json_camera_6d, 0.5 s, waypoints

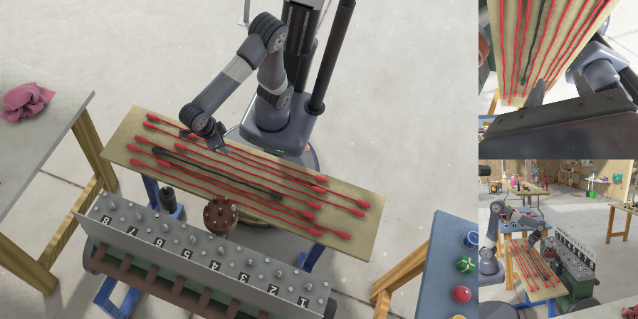R -53 -55 1489, 37 32 87, -34 -83 45, 55. Base. Camera 1419, 4 -50 -87
{"arm": {"position": [-0.053, -0.055, 1.489], "rotation": [-0.863, 0.463, 0.201, -0.339, -0.827, 0.448], "gripper": 0.055}, "base": [0.000, 0.000, 0.000]}

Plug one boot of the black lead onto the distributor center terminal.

{"arm": {"position": [0.071, 0.055, 1.501], "rotation": [-0.745, 0.201, 0.636, 0.190, -0.850, 0.491], "gripper": 0.055}, "base": [0.000, 0.000, 0.000]}
